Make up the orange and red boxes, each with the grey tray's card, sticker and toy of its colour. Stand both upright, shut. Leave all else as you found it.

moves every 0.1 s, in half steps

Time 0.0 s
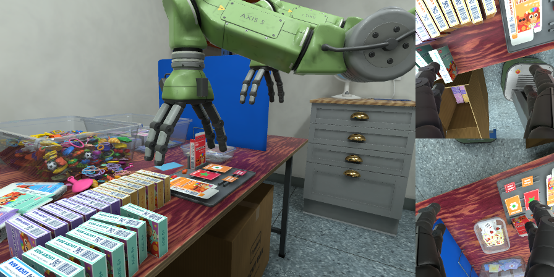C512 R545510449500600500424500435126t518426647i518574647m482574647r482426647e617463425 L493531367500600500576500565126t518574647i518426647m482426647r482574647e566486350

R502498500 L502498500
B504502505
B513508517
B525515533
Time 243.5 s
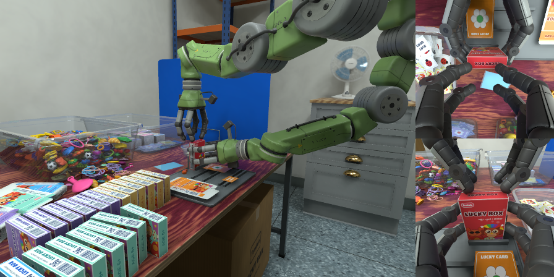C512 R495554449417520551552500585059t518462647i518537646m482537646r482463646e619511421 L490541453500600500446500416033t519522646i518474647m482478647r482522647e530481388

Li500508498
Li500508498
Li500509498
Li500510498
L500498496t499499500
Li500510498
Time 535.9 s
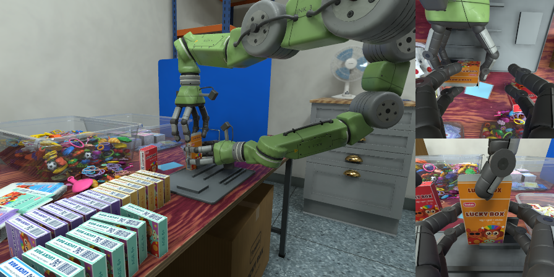C512 R492554449416515551552499586059t518463646i518538646m482537646r482463646e617515420 L490538438502600499448500415067t518542646i518458646m482458646r482542647e534475376

L516498490
L512500492
L508500494
hold
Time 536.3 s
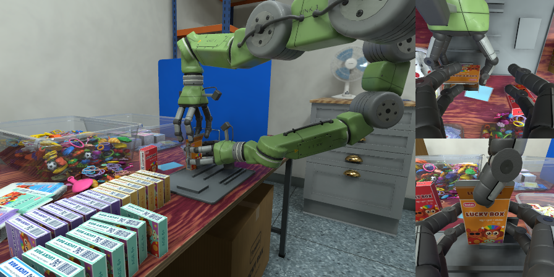C512 R492554449416515551552499586059t518463646i518538646m482537646r482463646e617515421 L492538437502600499448500415067t518542646i518458646m482458646r482542647e536476375

L500498500
L492496506
L488494512
L490496520
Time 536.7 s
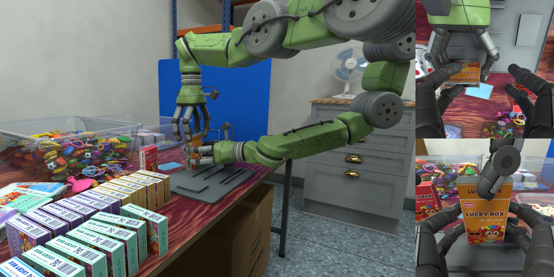C512 R492554449416515551552499586059t518463646i518538646m482537646r482463646e617515420 L490537439502600499448500415067t518542646i518458646m482458646r482542647e534475376

L497494526
L509496532
L519498532
L521500529
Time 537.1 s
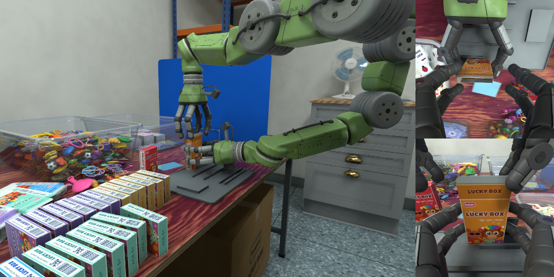C512 R492554449416515551552499586059t518463646i518538646m482537646r482463646e617515420 L492537446502600499448500415067t518542646i518458646m482458646r482542647e533472381

L519502522
hold
L504498502
hold
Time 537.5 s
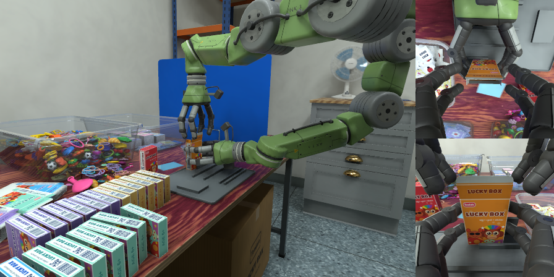C512 R492554449416515551552499586059t518463646i518538646m482537646r482463646e617515420 L494537448502600499448500415067t518542646i518458646m482458646r482542647e534472383

hold
hold
L502504498
L504508498
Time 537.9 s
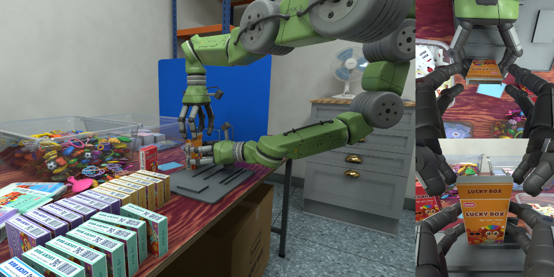C512 R492554449416515551552499586059t518463646i518538646m482537646r482463646e617515420 L494538448502600499448500415067t518542646i518458646m482458646r482542647e534472383

L504510498
L504508498
L502508498
L502508498
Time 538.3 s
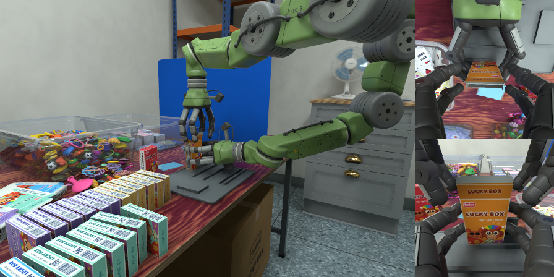C512 R492554449416515551552499586059t518463646i518538646m482537646r482463646e617515420 L495540448502600499448500415067t518542646i518458646m482458646r482542647e534473383

hold
hold
L502500498
hold
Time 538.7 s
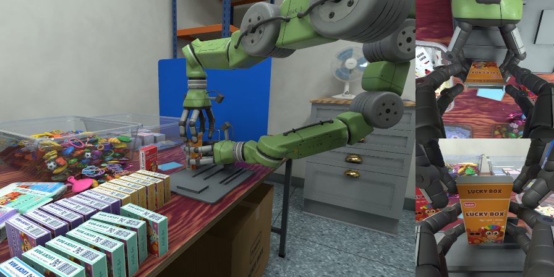C512 R492554449416515551552499586059t518463646i518538646m482537646r482463646e617515420 L495541448502600499448500415067t518542646i518458646m482458646r482542647e534474383

hold
hold
Lt500494500i500506500m500506500r500494500
Lt500489500i500511500m500511500r500489500
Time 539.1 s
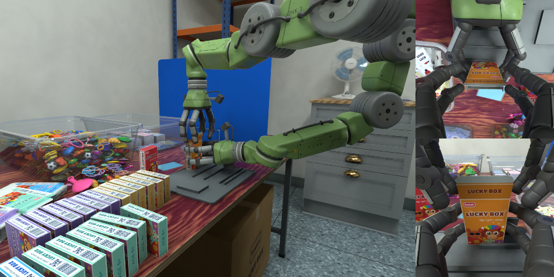C512 R492554449416515551552499586059t518463646i518538646m482537646r482463646e617515421 L495541448502600499448500415062t518539646i518461646m482461646r482539647e534474383

Lt500488500i500512500m500512500r500488500
Lt500488500i500512500m500512500r500488500
Lt500489500i500512500m500512500r500488500
Lt500497499i500505499m500505499r500495499
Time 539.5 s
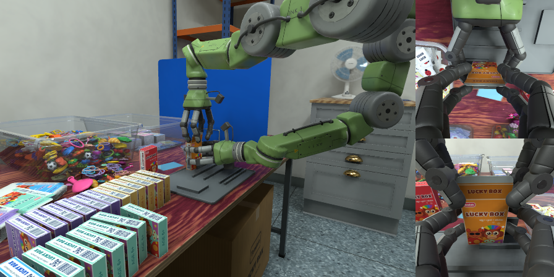C512 R492554449416515551552499586059t518463646i518538646m482537646r482463646e617515420 L495540448502600499448500415033t518524646i518475646m482474647r482525647e534474383

Lt500494499i500510498m500510498r500490498
Lt500493498i500510497m500511497r500489497
Lt500492498i500511497m500511497r500489497
Lt500502501i500497501m500497501r500503501
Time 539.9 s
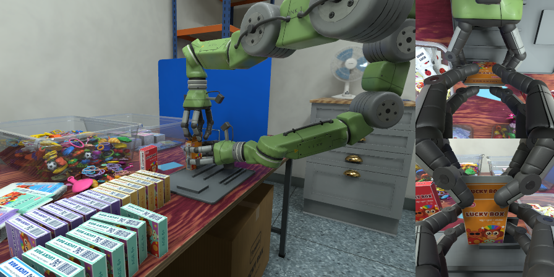C512 R492554449416515551552499586059t518463646i518538646m482537646r482463646e617515420 L495541448502600499448500415016t518517644i518485643m482485644r482515644e534474383

Lt500504502i500494503m500494503r500506503
Lm500494503
hold
Lr500501500
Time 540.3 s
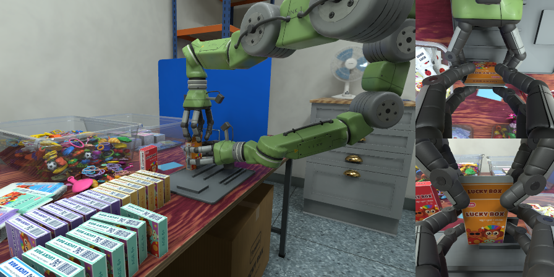C512 R492554449416515551552499586059t518463646i518538646m482537646r482463646e617515420 L495540448502600499448500415027t518522647i518478647m482479647r482521647e534474383

hold
hold
hold
hold
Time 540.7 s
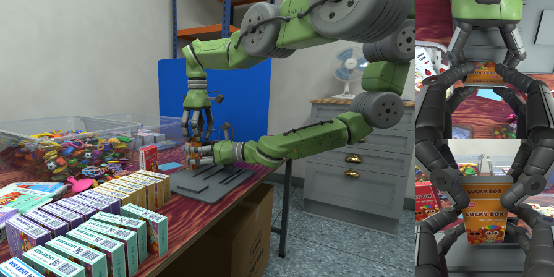C512 R492554449416515551552499586059t518463646i518538646m482537646r482463646e617515420 L495541448502600499448500415027t518522647i518478647m482479647r482521647e534474383

hold
hold
hold
hold
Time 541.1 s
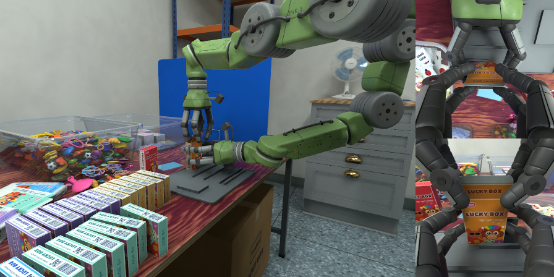C512 R492554449416515551552499586059t518463646i518538646m482537646r482463646e617515420 L495540448502600499448500415027t518522647i518478647m482479647r482521647e534474383

L502502498
L504506498
L504508498
hold
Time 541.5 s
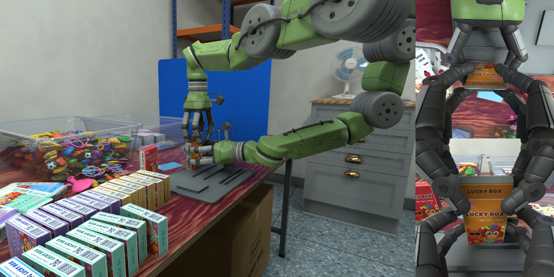C512 R492554449416515551552499586059t518463646i518538646m482537646r482463646e617515420 L495542448502600499448500415027t518522647i518478647m482479647r482521647e534474383

hold
L500492498
L498486498
L490486504
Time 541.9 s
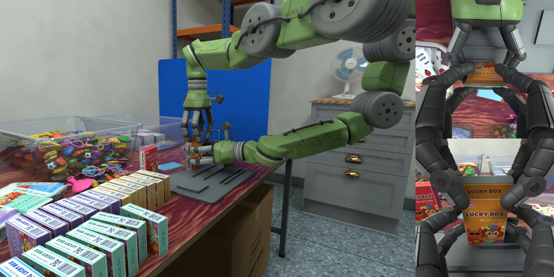C512 R492554449416515551552499586059t518463646i518538646m482537646r482463646e617515420 L495540448502600499448500415027t518522647i518478647m482479647r482521647e534474383

L482490512
L474494517
L470496517
L480498509
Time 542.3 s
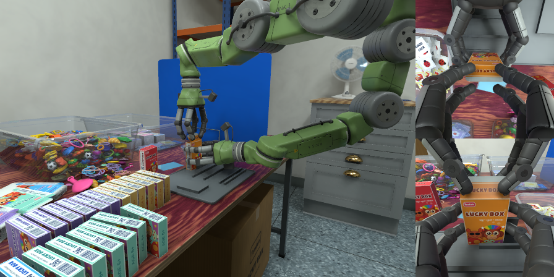C512 R492554449416515551552499586059t518463646i518538646m482537646r482463646e617515420 L489539451502600498448500415027t518522647i518478647m482479647r482521647e530471387

hold
hold
hold
hold
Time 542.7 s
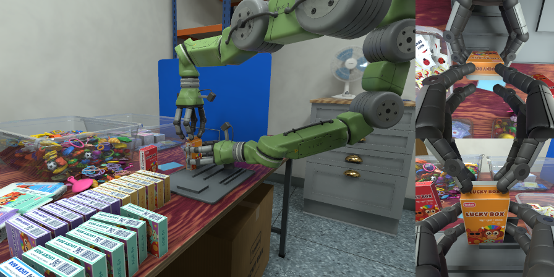C512 R493554449416515551552499586059t518463646i518538646m482537646r482463646e617515421 L489539451502600499448500415027t518522647i518478647m482479647r482521647e529470388

hold
hold
L502500500
hold
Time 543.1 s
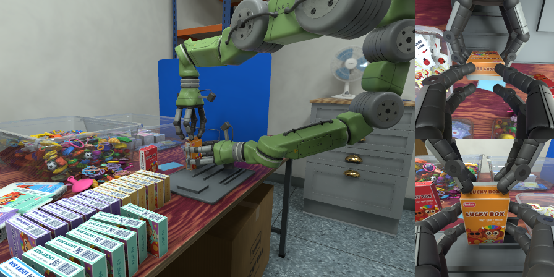C512 R492554449416515551552499586059t518463646i518538646m482537646r482463646e617515421 L489540452502600499448500415027t518522647i518478647m482479647r482521647e529470388

hold
hold
L496498502504500506500
L490498504506500510500
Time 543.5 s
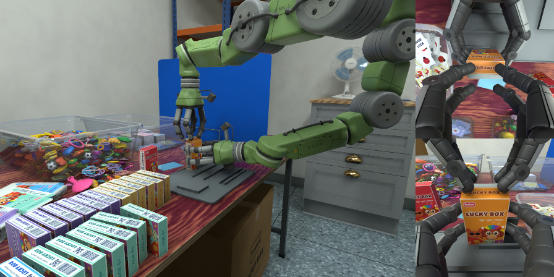C512 R492554449416515551552499586059t518463646i518538646m482537646r482463646e617515421 L488540452499600500448500415027t518522647i518478647m482479647r482521647e530471387

L488498506506500510500
L486498508506500508500
L488500508506500508500
L490498506506500508500
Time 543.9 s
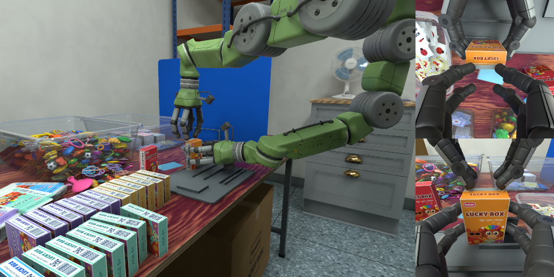C512 R492554449416515551552499586059t518463646i518538646m482537646r482463646e617515420 L485540454493600504448500415027t518522647i518478647m482479647r482521647e531473387

L494498502506500508500
L496498502506500508500
L498502500
L498504500
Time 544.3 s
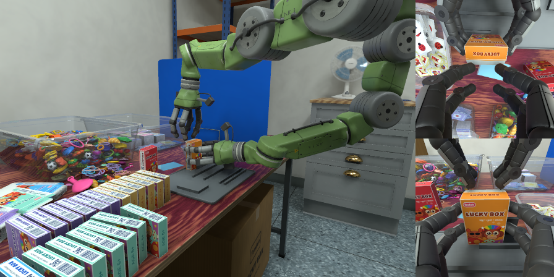C512 R493554449416515551552499586059t518463646i518538646m482537646r482463646e617515421 L484540455489599507448500415027t518522647i518478647m482479647r482521647e532475385

L498506500
L500506500
L502506498
L502504498500500502500
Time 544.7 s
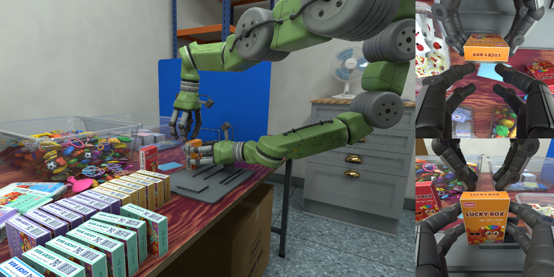C512 R492554449416515551552499586059t518463646i518538646m482537646r482463646e617515420 L483542455489599507448500415027t518522647i518478647m482479647r482521647e532475385

L502504498
hold
L502502498
hold
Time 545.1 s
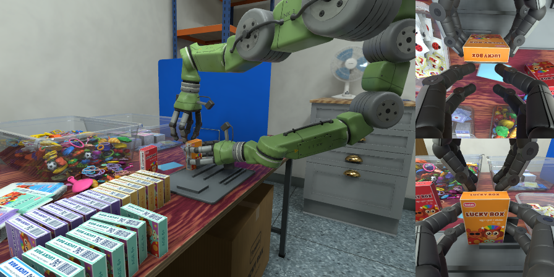C512 R492554449416515551552499586059t518463646i518538646m482537646r482463646e617515421 L483542455488599507448500415027t518522647i518478647m482479647r482521647e532476385

hold
hold
hold
hold
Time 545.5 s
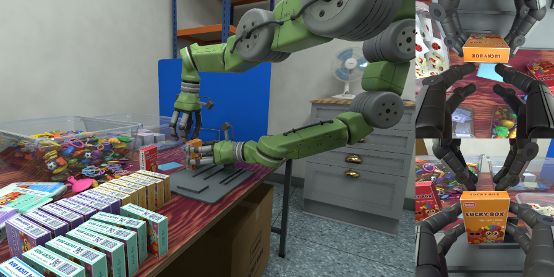C512 R492554449416515551552499586059t518463646i518538646m482537646r482463646e617515421 L483542455488599507448500415027t518522647i518478647m482479647r482521647e532476385

hold
hold
hold
hold
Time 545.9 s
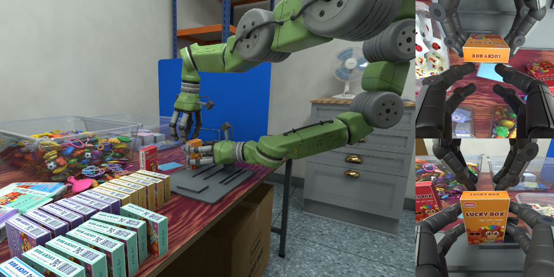C512 R492554449416515551552499586059t518463646i518538646m482537646r482463646e617515421 L483542455488599507448500415027t518522647i518478647m482479647r482521647e532476385

hold
L500498498
L500496498
hold
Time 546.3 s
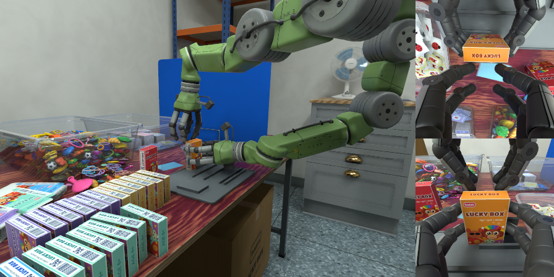C512 R492554449416515551552499586059t518463646i518538646m482537646r482463646e617515420 L483542455488599507448500415027t518522647i518478647m482479647r482521647e532476385

L502496498
L502494498
hold
L502496498
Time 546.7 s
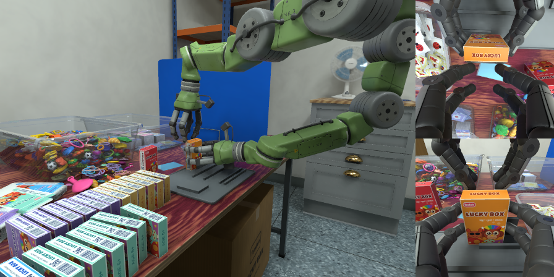C512 R492554449416515551552499586059t518463646i518538646m482537646r482463646e617515420 L483541455488599507448500415027t518522647i518478647m482479647r482521647e532475385

L502494498
L500492500502500502500
L498492500504500504500
L498494500504500506500
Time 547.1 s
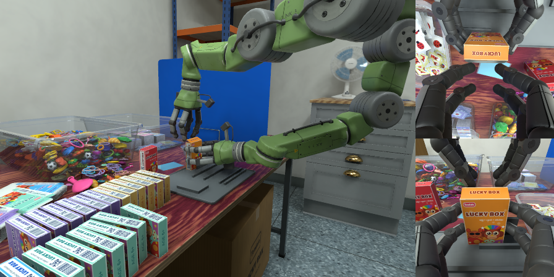C512 R492554449416515551552499586059t518463646i518538646m482537646r482463646e617515420 L483540455486599509448500415027t518522647i518478647m482479647r482521647e532476384

L498494500
L500494500502500504500
hold
hold
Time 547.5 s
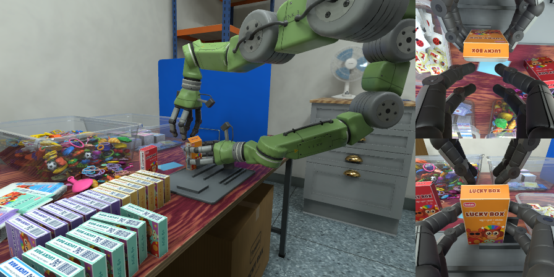C512 R492554449416515551552499586059t518463646i518538646m482537646r482463646e617515420 L483539455484598510448500415027t518522647i518478647m482479647r482521647e533477384

hold
hold
hold
hold
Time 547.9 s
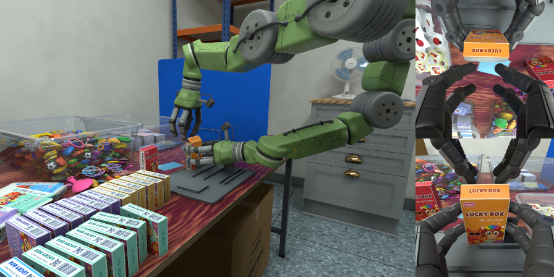C512 R492554449416515551552499586059t518463646i518538646m482537646r482463646e617515420 L483539455484598510448500415027t518522647i518478647m482479647r482521647e533477384

hold
L502496498
L502494496
L504492496
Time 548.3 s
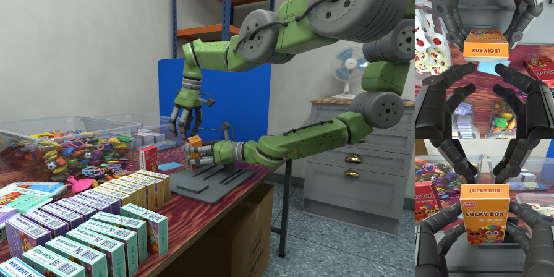C512 R492554449416515551552499586059t518463646i518538646m482537646r482463646e617515420 L483539455484598510448500415027t518522647i518478647m482479647r482521647e534476383

hold
L504496498
L504500496
L504502496
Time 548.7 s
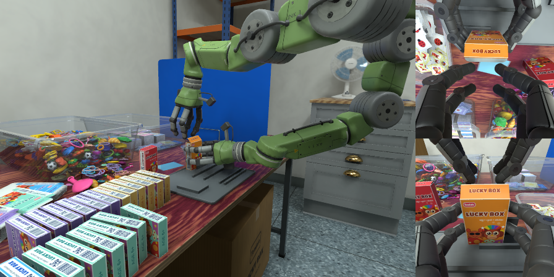C512 R492554449416515551552499586059t518463646i518538646m482537646r482463646e617515420 L483538455484598510448500415027t518522647i518478647m482479647r482521647e534477383

L504502496
L504502496
L504502496
L504500496
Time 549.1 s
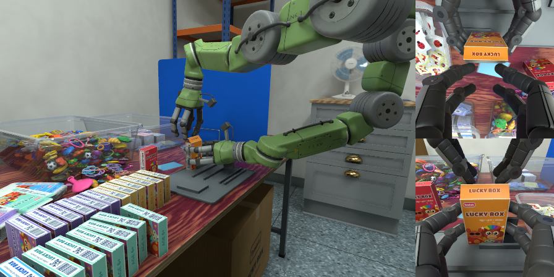C512 R492554449416515551552499586059t518463646i518538646m482537646r482463646e617515420 L484539454484598510448500415027t518522647i518478647m482479647r482521647e534477382

L504500498
hold
L502500498
hold
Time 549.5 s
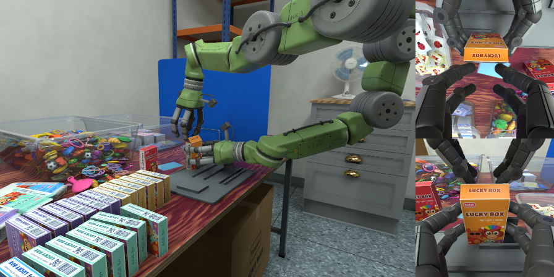C512 R492554449416515551552499586059t518463646i518538646m482537646r482463646e617515420 L484540454484598510448500415027t518522647i518478647m482479647r482521647e535477382

L502498498
hold
hold
hold
hold
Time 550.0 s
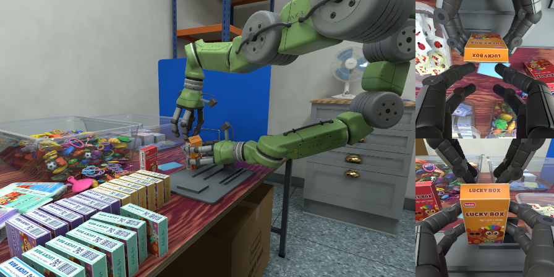C512 R492554449416515551552499586059t518463646i518538646m482537646r482463646e617515420 L484539454484598510448500415027t518522647i518478647m482479647r482521647e535477382

L502500498
hold
hold
hold
hold
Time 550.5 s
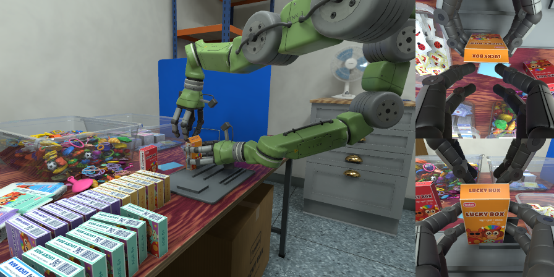C512 R492554449416515551552499586059t518463646i518538646m482537646r482463646e617515420 L485540454484598510448500415027t518522647i518478647m482479647r482521647e535477382

L502498498
hold
hold
L496494500500500498500
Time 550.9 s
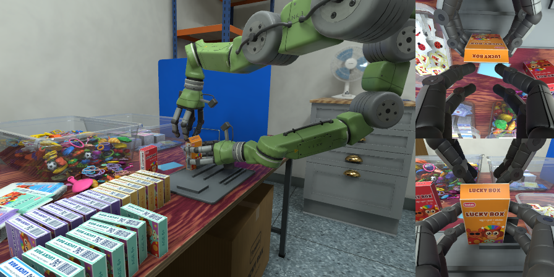C512 R492554449416515551552499586059t518463646i518538646m482537646r482463646e617515420 L485539454484598510448500415027t518522647i518478647m482479647r482521647e535477382

L494488502498500496500
L498482500496500494500
L506480496494500490500
L512484492492500486500
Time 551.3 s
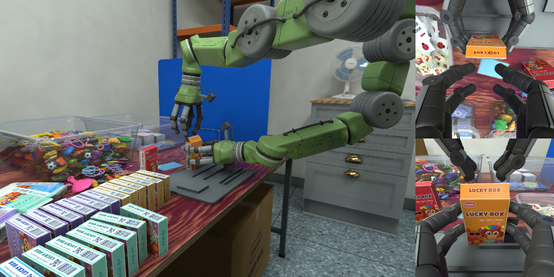C512 R492554449416515551552499586059t518463646i518538646m482537646r482463646e617515421 L485536454490599506448500415027t518522647i518478647m482479647r482521647e533474384

L518492488490500484500
L520502487490500486500
L516508488492500488500
L512514490494500490500
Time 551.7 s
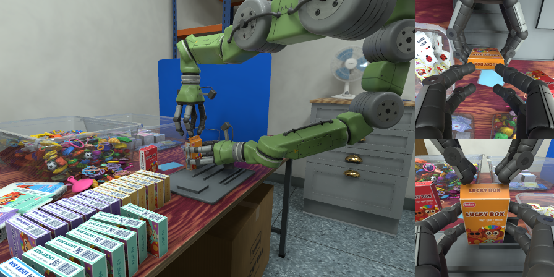C512 R492554449416515551552499586059t518463646i518538646m482537646r482463646e617515420 L488537452500600500448500415027t518522647i518478647m482479647r482521647e531470387

L506512494496500494500
L502510498
L498506500
L498504500
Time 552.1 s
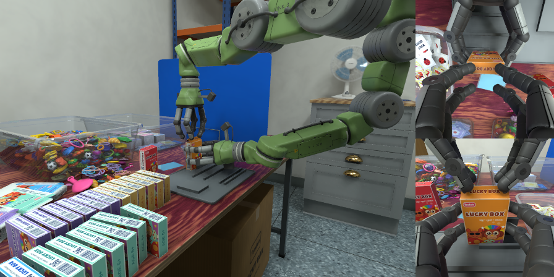C512 R492554449416515551552499586059t518463646i518538646m482537646r482463646e617515421 L489539452502600499448500415027t518522647i518478647m482479647r482521647e529470388

L498502500
L498500500
L498498500
L500498500
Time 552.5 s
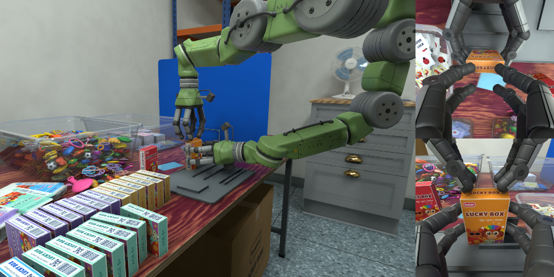C512 R492554449416515551552499586059t518463646i518538646m482537646r482463646e617515421 L488540452502600499448500415027t518522647i518478647m482479647r482521647e529470388

hold
hold
L500498500
L498500502
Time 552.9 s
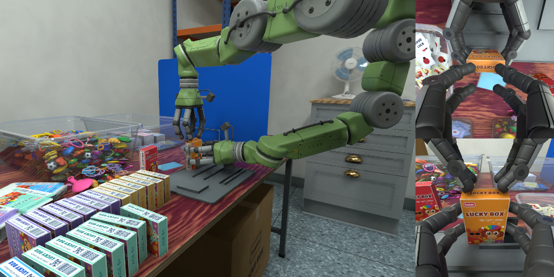C512 R492554449416515551552499586059t518463646i518538646m482537646r482463646e617515421 L488540452502600499448500415027t518522647i518478647m482479647r482521647e529470388

L496502500
L498504498
L500502500
L500500500
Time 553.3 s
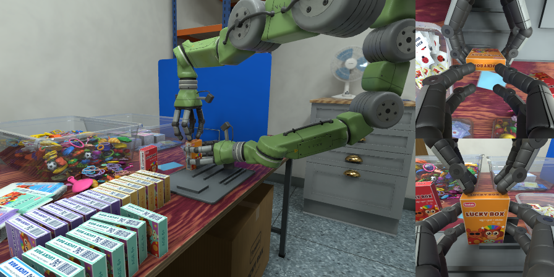C512 R492554449416515551552499586059t518463646i518538646m482537646r482463646e617515421 L487541453502600499448500415027t518522647i518478647m482479647r482521647e528470389

L500500500
L500502498
hold
hold
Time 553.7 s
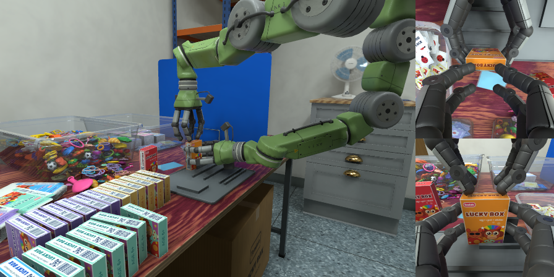C512 R492554449416515551552499586059t518463646i518538646m482537646r482463646e617515421 L487541453502600499448500415027t518522647i518478647m482479647r482521647e528470389

hold
L502500498
hold
L500502498
hold
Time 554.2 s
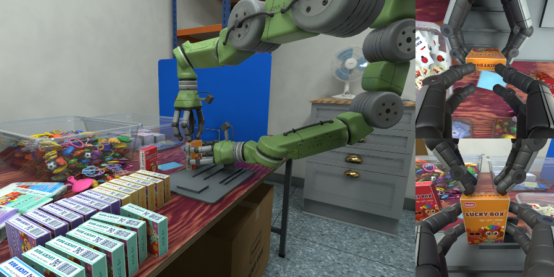C512 R492554449416515551552499586059t518463646i518538646m482537646r482463646e617515421 L487541453502600499448500415027t518522647i518479647m482479647r482521647e528470389

hold
L502500498
hold
hold
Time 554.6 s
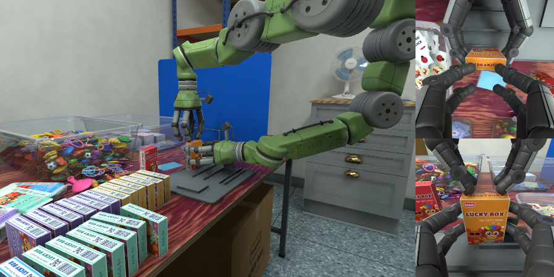C512 R492554449416515551552499586059t518463646i518538646m482537646r482463646e617515420 L487541453502600499448500415027t518522647i518479646m482479647r482521647e528470389

hold
L502498498
L502496498
L502492498
